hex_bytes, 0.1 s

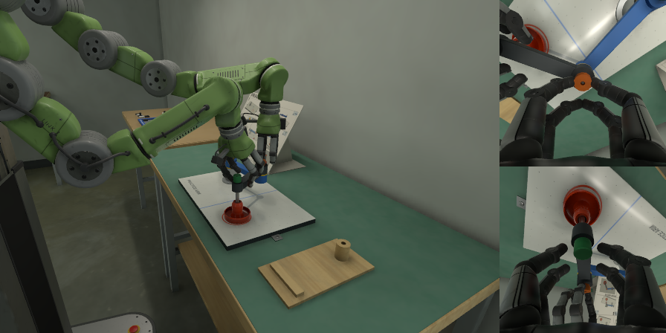R -11 328 734, 19 92 33, -86 -1 51, 44, tips 19 -30 147, 18 30 146, -18 30 147, -18 -29 146. L 61 316 826, 0 100 0, 18 0 98, 18, tips 18 17 146, 18 -18 146, -18 -5 141, -18 5 141. Base. Camera 461, 1 38 93, 100 -2 0

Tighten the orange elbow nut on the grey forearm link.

800800800800800800A668008008008008008008008008008008008008027EA80080180092FF7F800800800800800800800800800800800800800800800
